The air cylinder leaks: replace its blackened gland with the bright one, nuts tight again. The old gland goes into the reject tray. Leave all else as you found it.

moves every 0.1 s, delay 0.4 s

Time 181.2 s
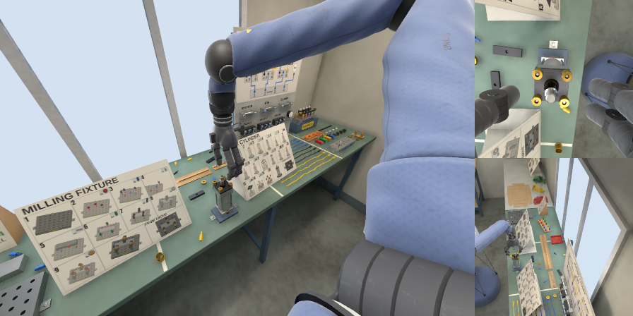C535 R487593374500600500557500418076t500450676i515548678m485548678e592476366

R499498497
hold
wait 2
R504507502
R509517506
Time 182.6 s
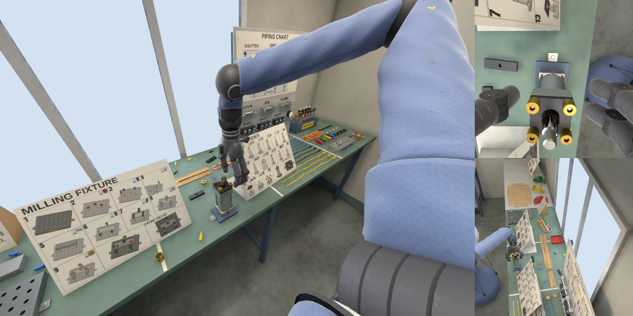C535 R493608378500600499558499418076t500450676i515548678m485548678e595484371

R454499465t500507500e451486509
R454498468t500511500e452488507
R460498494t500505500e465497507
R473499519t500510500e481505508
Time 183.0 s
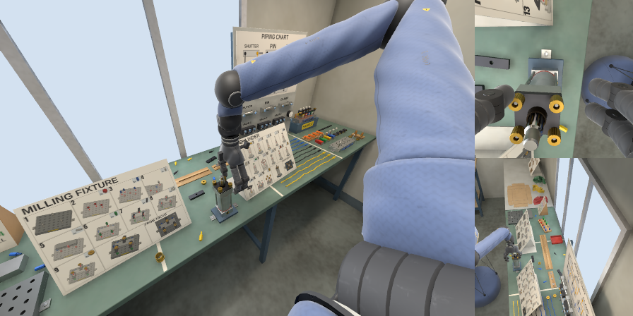C535 R488610370500600500557500418084t500442676i515548678m485548678e588483372

R501498534t500501500e512510504
R528499534e540522504
R543498533i500491500e555531504
R546499529t500499500i500496500e552526499
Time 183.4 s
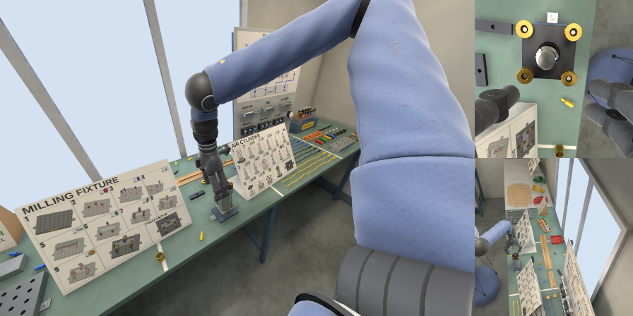C535 R474609368501600501557500418075t500451677i515548678m485548678e573479375

R539499505i500490500m500492500e542514493
R526499476m500493500e527505492
R498498463i500499500e497496499
R470498464m500499500e467489507
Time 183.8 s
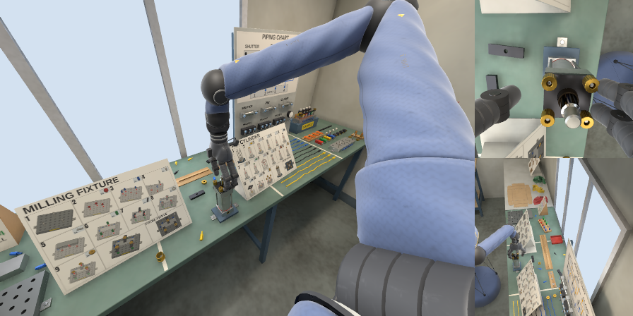C535 R487609381499600499557500418080t500451677i515552678m485554678e591489376

R454499464e451487510
R454499468t500510500m500501500e451489509
R461498494t500506500e464497508
R473499520t500509500e480503507
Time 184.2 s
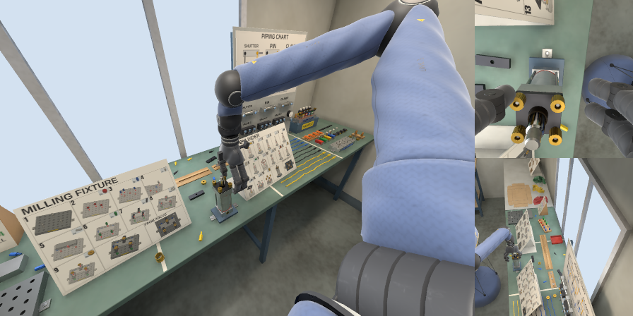C535 R488609370500600501557501418083t500443677i515548678m485548678e590487374

R501499534t500501500e511509503
R529499533e538512498
R543498533t500499500e551514494
R545499528t500499500m500492500e548514492
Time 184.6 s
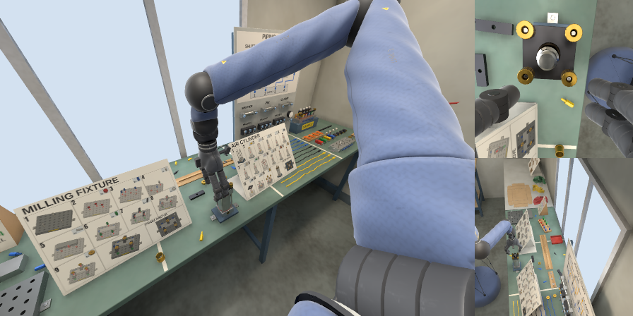C535 R473609368501600501557500418074t500451677i515548678m485548678e574483378

R538499504i500490500m500493500e540509490
R526499476e527504491
R498498463i500499500e497496499
R470498464m500499500e467489507
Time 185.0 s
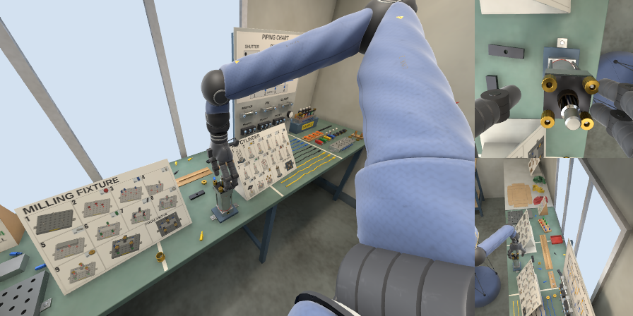C535 R488609381500600499557500418080t500451677i515552678m485554678e591488376

R454499464e450486510
R454499468t500510500e451489509
R461498494t500506500e464497508
R473499520t500509500e480504507
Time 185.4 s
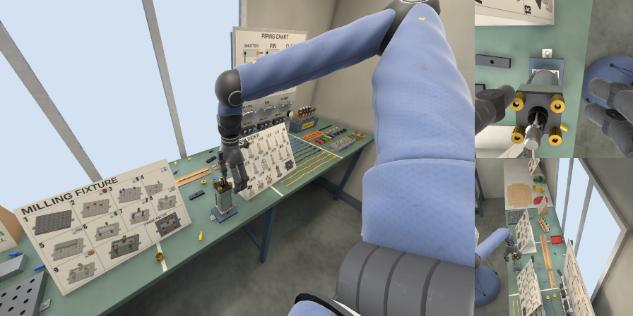C535 R488609370500600501557501418083t500442677i515548678m485548678e589486374

R501499534t500502500e511510503
R529500533t500499500e537513498
R543499533i500491500e550513494
R545499528i500496500e548513492
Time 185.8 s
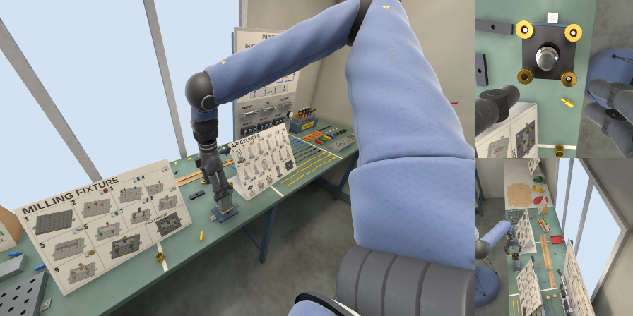C535 R473609368501600501557500418074t500451677i515548678m485548678e574483378

R538498504m500493500e540510491
R526499476e527504492
R498498464i500499500e497495499
R470498464m500499500e467489506
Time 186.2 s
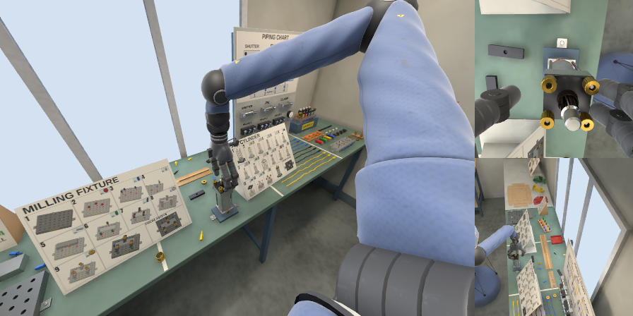C535 R487609381499600499557500418080t500451677i515551678m485554678e591488375

R454499464m500501500e451487510
R454499468t500510500e451490509
R460498494t500506500e464497509
R473499519t500509500e479504507
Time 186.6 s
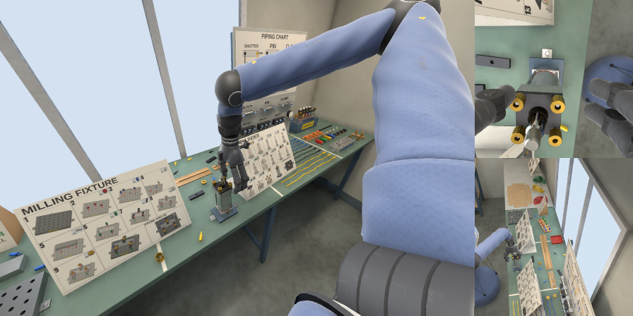C535 R488609370500600501557501418083t500442677i515548678m485547678e589486374

R501499534t500501500e511509503
R529500533e537512498
R543499533e550514495
R545499528m500492500e548513492
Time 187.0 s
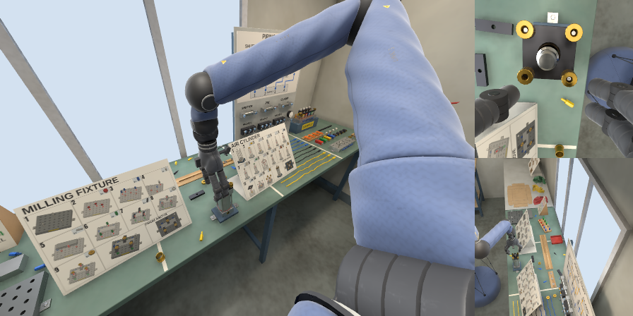C535 R473609368501600501557500418075t500451677i515548678m485548678e574483377

R538498504m500493500e540509490
R526499476e527504491
R497498463i500499500e497496499
R470498464m500499500e467490507
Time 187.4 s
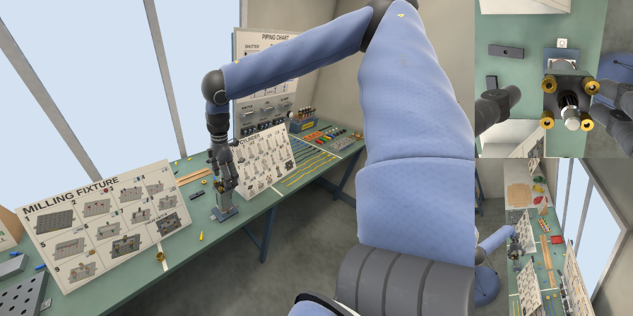C535 R488609381500600499557500418080t500451677i515552678m485554679e591487375

R454499464e451487510
R454499468t500509500e451489509
R460498494m500501500e463497508
R473499519t500509500e479504508
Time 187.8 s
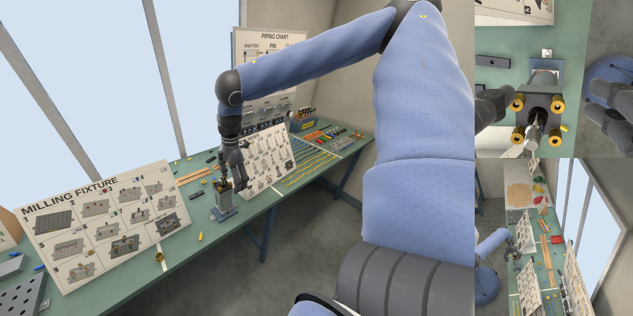C535 R488609370500600501557501418083t500443677i515548678m485548679e589485373

R501499534t500502500e511510504
R529500534t500499500e537512498
R543499533e550514494
R543499530m500491500e546513493
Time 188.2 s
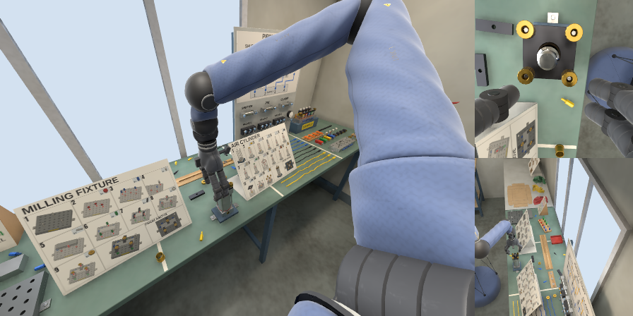C535 R473609368501600501557500418075t500451677i515548678m485548679e574482377

R526499520i500490499m500493499e528508495
R509499508
Ri500499500m500488499
Rm500487499
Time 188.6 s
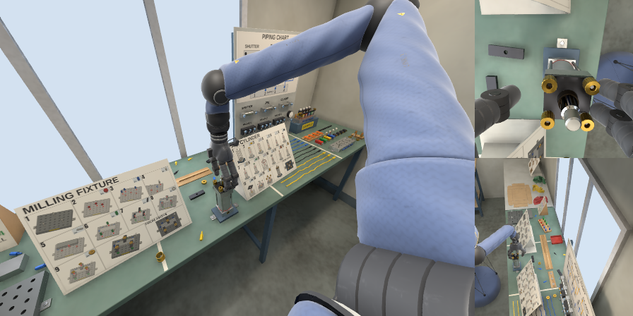C535 R487609381499600499557500418080t500451677i515552678m485555679e590487375

R499498496m500484499
R510498483m500483499
R516497469m500483499
R497497462m500492500e498496499
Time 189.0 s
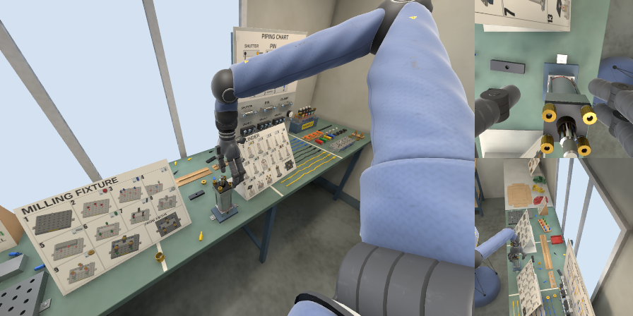C535 R490610383500600500558500418080t500450677i515548678m485557678e592487374

R471498464m500503501e468489506
R453499464m500507501e450487510
R453500468t500510499e451490509
R460499494m500504500e464497508
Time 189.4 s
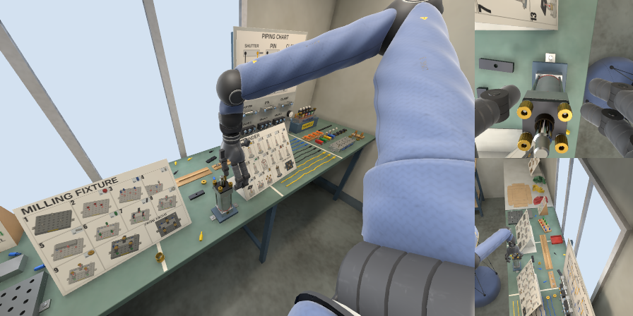C535 R493609373500600501557501418077t500445677i515548678m485541677e595487372

R473499520t500509499e482504508
R502499534t500501500e512510504
R529499533e537512498
R543499532i500491500e549513494
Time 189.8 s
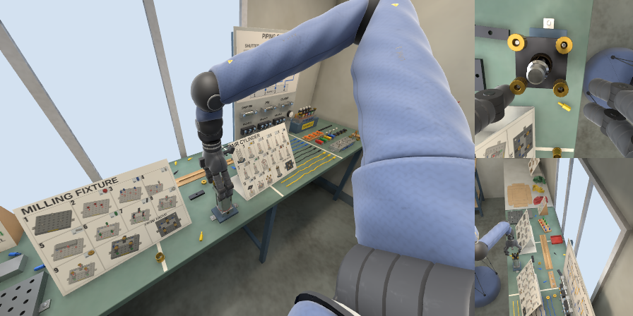C535 R476609364501600501557500418076t500450676i515548678m485547678e575481376

R545499528i500496500m500492500e548513492
R538499504m500493500e540510491
R526499477m500494500e527504491
R498498464i500499500e497495498
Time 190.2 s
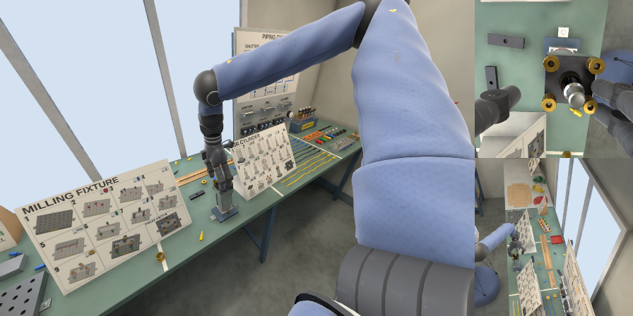C535 R483609378500600499557499418082t500451676i515557678m485554678e586485376

R470498463m500499500e467489507
R454498464t500505500e451487510
R454499468t500510500e451490509
R460499494t500505500e463497508
